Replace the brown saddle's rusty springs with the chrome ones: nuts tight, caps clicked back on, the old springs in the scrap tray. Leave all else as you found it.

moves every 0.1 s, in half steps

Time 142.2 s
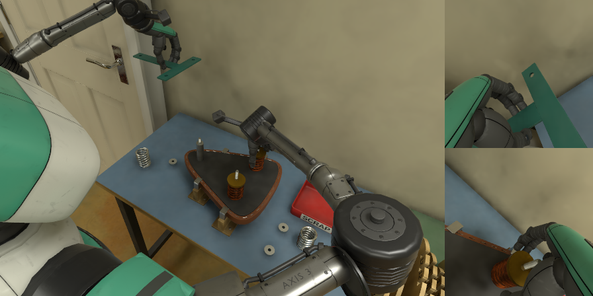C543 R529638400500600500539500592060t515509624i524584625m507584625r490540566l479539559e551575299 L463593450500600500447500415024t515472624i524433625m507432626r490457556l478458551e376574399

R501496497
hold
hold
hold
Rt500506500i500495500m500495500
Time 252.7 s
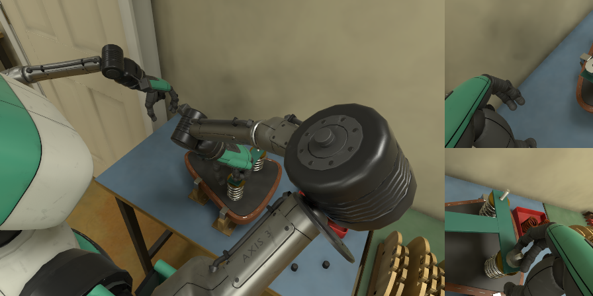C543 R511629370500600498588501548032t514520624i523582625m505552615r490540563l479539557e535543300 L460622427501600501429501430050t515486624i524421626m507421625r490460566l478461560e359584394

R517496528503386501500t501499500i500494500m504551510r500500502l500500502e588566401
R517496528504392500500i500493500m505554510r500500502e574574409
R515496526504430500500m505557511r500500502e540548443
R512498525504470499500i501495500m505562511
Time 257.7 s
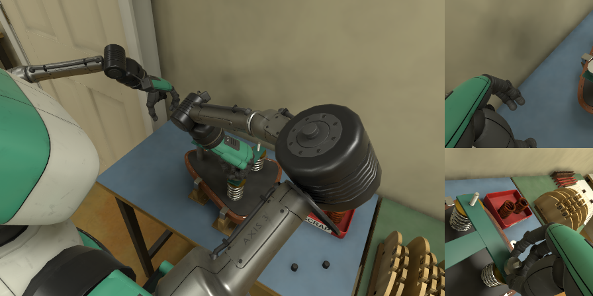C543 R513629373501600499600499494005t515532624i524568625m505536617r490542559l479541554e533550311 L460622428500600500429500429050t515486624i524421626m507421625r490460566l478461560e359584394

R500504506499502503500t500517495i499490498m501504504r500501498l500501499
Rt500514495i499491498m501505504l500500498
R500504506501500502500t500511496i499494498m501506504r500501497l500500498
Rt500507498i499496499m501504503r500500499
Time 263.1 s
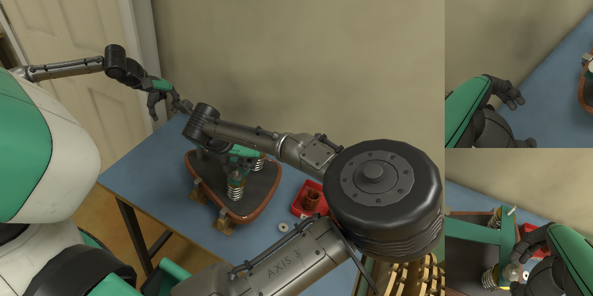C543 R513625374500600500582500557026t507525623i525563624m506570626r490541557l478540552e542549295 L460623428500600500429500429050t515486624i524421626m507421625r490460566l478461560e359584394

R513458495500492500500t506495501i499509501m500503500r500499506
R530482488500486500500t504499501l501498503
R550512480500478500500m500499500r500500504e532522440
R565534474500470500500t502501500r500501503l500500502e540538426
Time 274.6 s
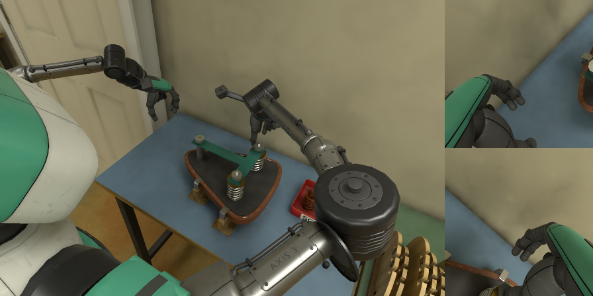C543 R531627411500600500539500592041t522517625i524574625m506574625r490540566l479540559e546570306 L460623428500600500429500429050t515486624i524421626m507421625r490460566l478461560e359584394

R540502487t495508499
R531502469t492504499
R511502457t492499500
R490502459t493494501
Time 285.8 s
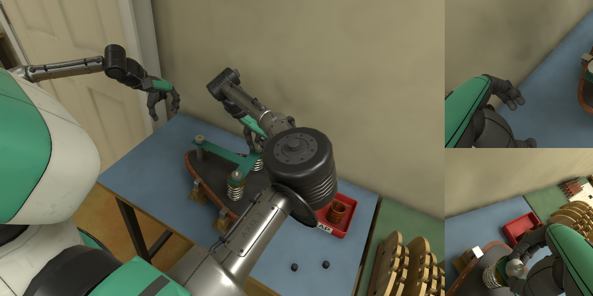C543 R530629400500600500600500490018t512531624i524564625m507565625r490541557l478542551e531568323 L461623428500600500429500429050t515486624i524421626m507421625r490460566l478461560e359584394

hold
R500500500500520500500t511527490i497487496r500502499
R501500497500540500500t511529488i497486495m499485493
R501500497500548500500
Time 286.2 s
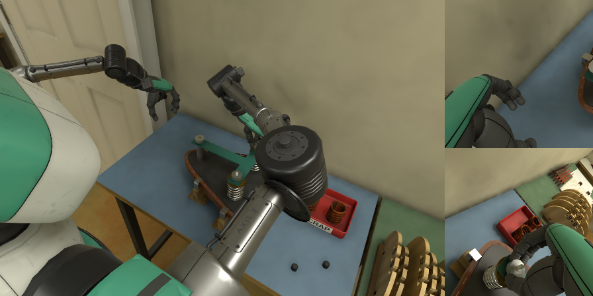C543 R530629401500600501596500473017t517531624i524562625m507565625r490543556l478542551e529570326 L460623428500600500429500429050t515486624i524421626m507421625r490460566l478461560e359584394

R498500494498546501500t506528488m499484493
R497500493498530501500
hold
R497500493500504500500
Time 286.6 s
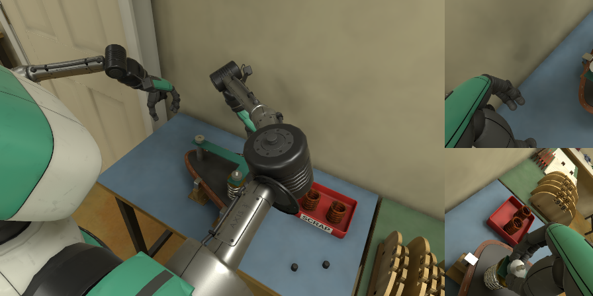C543 R530628401501600501591500458017t517531624i524561624m507566625r490543556l478542551e525572329 L461623429500600500429500429050t515486624i524421626m507421625r490460566l478461560e359584394

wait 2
R497498493t504521492i498492497m499487494
Rt501507498i499497499m499495498
R497496493t500499500i500501500m500501500
R497494493t500499500i500501500m500501500
R498480494t500499500i500502500m500502500
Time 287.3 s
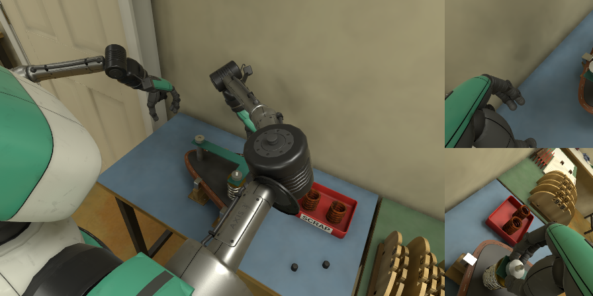C543 R530628401501600501590500457022t517529624i524564625m507567625r490543556l478542551e525572329 L461623428500600500429500429050t515486624i524421626m507421625r490460566l478461560e359584394

R499464496501498502500t500499500i500501500m500502500
R500448496501486502500t500494500i499504500m500505500r500499501l500499501
R504442494500472500500t499491500i500509500m500507500r500499502
R510446487500458500500m500505500r500498506l500499504e526446457 Le500502500
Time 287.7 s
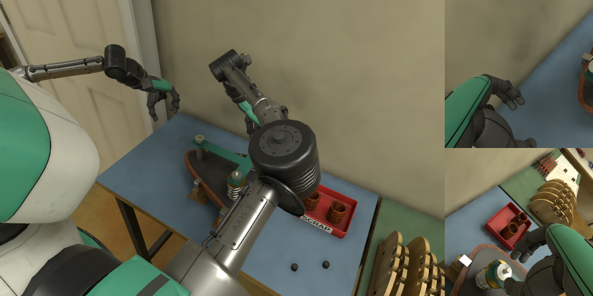C543 R530619400500600501594500466031t516524624i524568625m507572625r490542557l478541551e527567326 L460623428500600500429500429050t515486624i524421626m507421625r490460566l478461560e359584394

R515458477500450500500r500499504l500499504e539446442
R517488472500448500500r500497504l501499506e547466439
R518516474502452499500m499500500r500499505
R511528485500462500500l501499504
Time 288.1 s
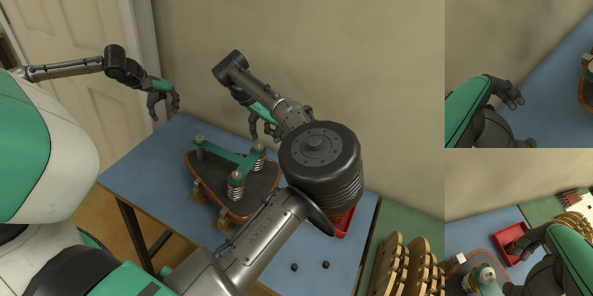C543 R533615395500600500600500497039t516520624i524573625m507574625r490540561l478540556e536560314 L460623428500600500429500429050t515486624i524421626m507421625r490460566l478461560e359584394

R506524493500472500500l500500502
R499514498500484500500r500500502
Rl500500501
R500500500
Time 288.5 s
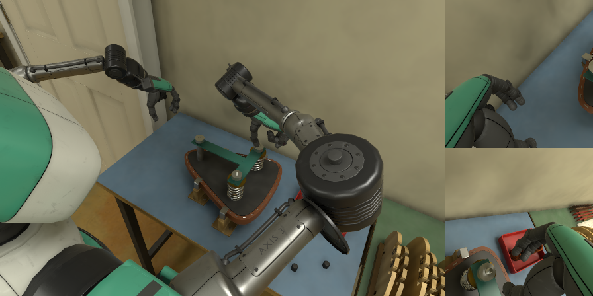C543 R534619394500600500599500515039t516520624i524574625m506574625r490540566l479539559e540561311 L460623428500600500429500429050t515486624i524421626m507421625r490460566l478461560e359584394

hold
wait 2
Rt499499501i499502501m500499500
Rt499492501i498510502m499490495
Rt499481502i495521502m499478480
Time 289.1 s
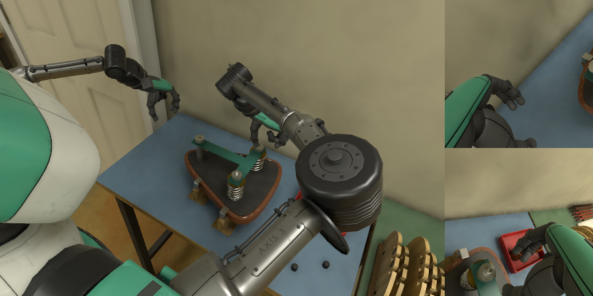C543 R534619394500600500599500515043t515516625i523580626m505569623r490540566l479539560e540561311 L460623428500600500429500429050t515486624i524421626m507421625r490460566l478461560e359584394

Rt500474499i493527499m500472461
Rt501476498i494522497m501480456
Rt501485497i496512497m501492471
Rt500493498i498504498
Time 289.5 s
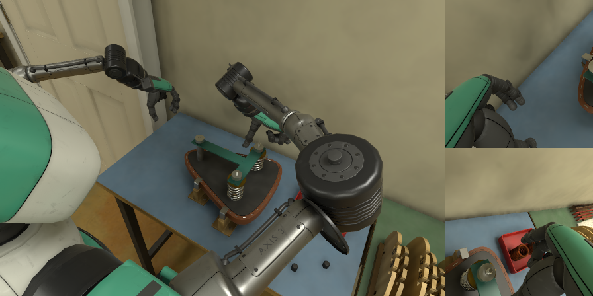C543 R534619394500600500599500515070t515489623i516605624m506544577r490540566l479539560e540561311 L460623428500600500429500429050t515486624i524421626m507421625r490460566l478461560e359584394

Rm500500496
hold
hold
R501500497t500502501i500499501
R508500488500496500500t500511502i500487502
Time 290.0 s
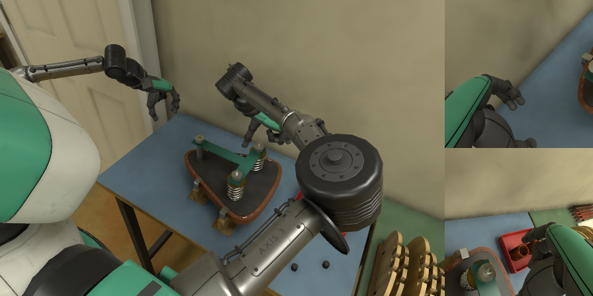C543 R534619394500600500599500515071t515488623i516606623m506544575r490540566l479539560e540561311 L460623428500600500429500429050t515486624i524421626m507421625r490460566l478461560e359584394

R516504474500492500500t500515501i499481497
R529514454502486499500t500514499i499485497
R542526436501482497500t500510494i500490489
R548536425501478497500t500510488i501490485e547514411
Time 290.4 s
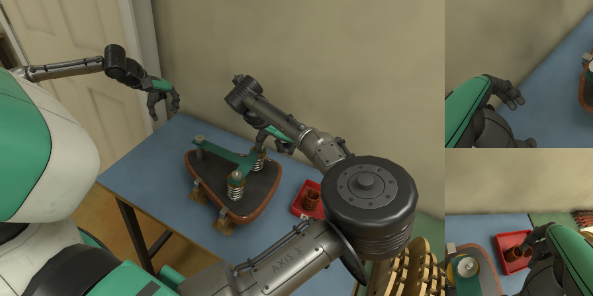C543 R538622387500600501597499522047t515503624i515587622m506544575r490540566l479539560e547562300 L460623428500600500429500429050t515486624i524421626m507421625r490460566l478461560e359584394

R550542420501476497500t501511484i502489487e543520401
R550546420501476497500t501510487i502490493e537526397
R550548420499476498500t501511492i501490498
R550548420499476498500t501510498i500495500
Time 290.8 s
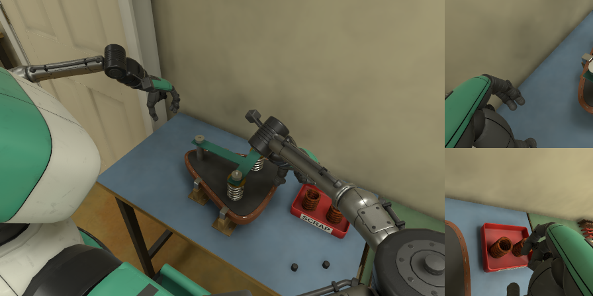C543 R550632369502600502591498541025t516518607i517572608m506544575r490540566l479539560e555568278 L460623428500600500429500429050t515486624i524421626m507421625r490460566l478461560e359584394

R550552420499478498500t500505499i500495500
R550554420501478497500
R550556420501476497500
R548558421499476498500t500501500
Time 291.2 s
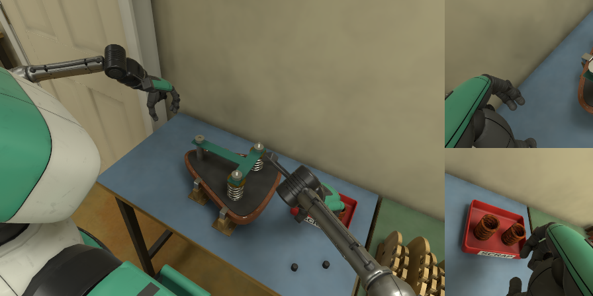C543 R558642354503600503584496554018t517523606i517568608m506544574r490540566l479539560e556579255 L460623428500600500429500429050t515486624i524421626m507421625r490460566l478461560e359584394

R547558423499476498500t500502500
R543558429501478497500t501503500
R536556439501480497500t501500500i500498499
R526546457499484498500t501504499i501494498m500500498r500501498l500500498
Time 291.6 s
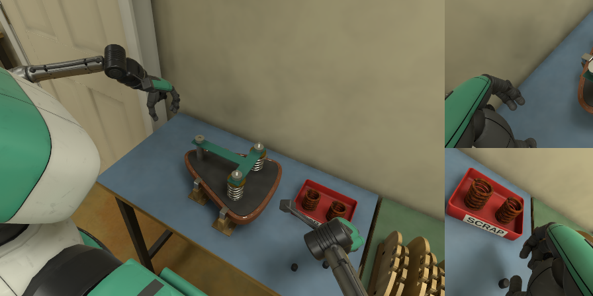C543 R568655338504600504572495569015t517525606i517567608m506544574r490540566l479539560e549589236 L460623428500600500429500429050t515486624i524421626m507421625r490460566l478461560e359584394

R517534476500490500500t500501500i500498500m500499500r500501500l501500500
R507520491t500505499i501496499m500500498r500500498l500500499
Rt500500501i500503501m500500501r500500501l500500501
R500500500500500500500
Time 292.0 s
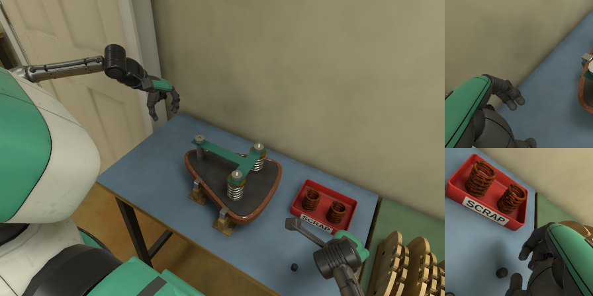C543 R570660335503600504569495572010t517529606i518564607m506543573r490540565l479539559e547591233 L460623428500600500429500429050t515486624i524421626m507421625r490460566l478461560e359584394

Ri499503501
hold
R498500501
R498512501
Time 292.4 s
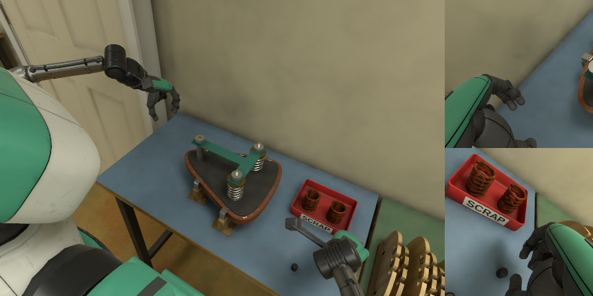C543 R570660335503600504569495572013t517527607i517567608m506544574r490540566l478539560e547591233 L460623428500600500429500429050t515486624i524421626m507421625r490460566l478461560e359584394

R496526501
R498540501
R501544502
R500540500
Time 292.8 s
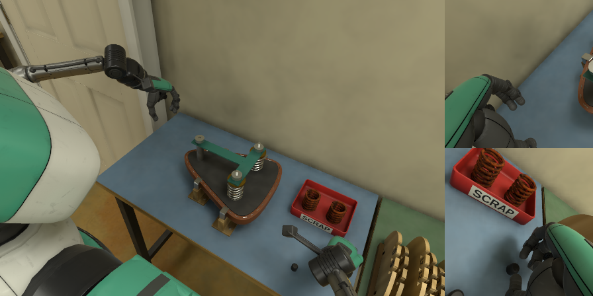C543 R570669336503600504569495572013t517527607i517567608m506544574r490540566l478539560e549590236 L460623428500600500429500429050t515486624i524421626m507421625r490460566l478461560e359584394

R500528500
R500516500
R498504501
hold
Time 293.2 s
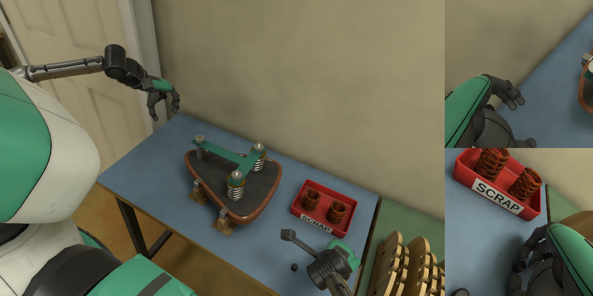C543 R570672336503600504569495572013t517527607i517567608m506543574r490540566l478539560e550590238 L460623428500600500429500429050t515486624i524421626m507421625r490460566l478461560e359584394

hold
R501500497t500503500i500497500
R503500497t500505500i501495500
Ri501495500
R500496500i501495500
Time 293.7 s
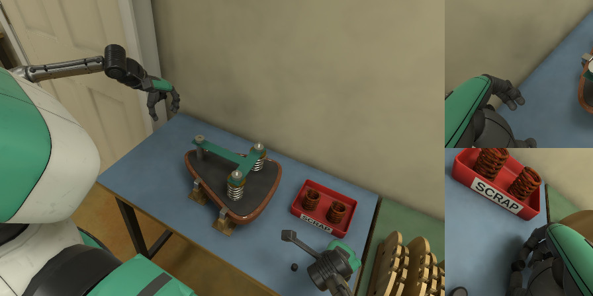C543 R570672335503600504569495572007t517531607i518563608m506543574r490540566l478539560e550590237 L460623428500600500429500429050t515486624i524421626m507421625r490460566l478461560e359584394

R498484501499498498500i500495500
R495466504t500501500i500495500
R486446520500496500500t500499499i500498499
R479432538501492502500t501504497i501495497m500500498r500500498l500500498
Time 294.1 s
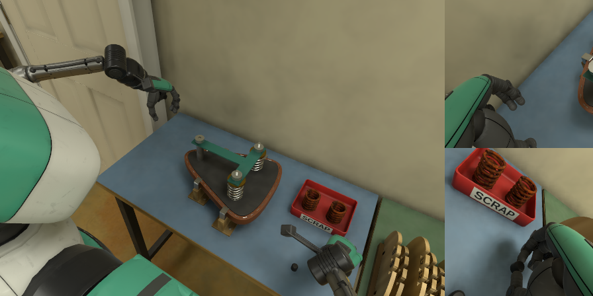C543 R569665337504600504568494573005t517531607i518559609m506543574r490540566l478539560e549590236 L460623428500600500429500429050t515486624i524421626m507421625r490460566l478461560e359584394

R466426556501488502500t501509495i502492494m500500497r500500497l501500497
R460428567500488500500t501510495i502492495m500500497
R456432573500488500500t501511496i502490495m500500497r500500497l501501497
R453434577500488500500m500500497r500500497e521478565
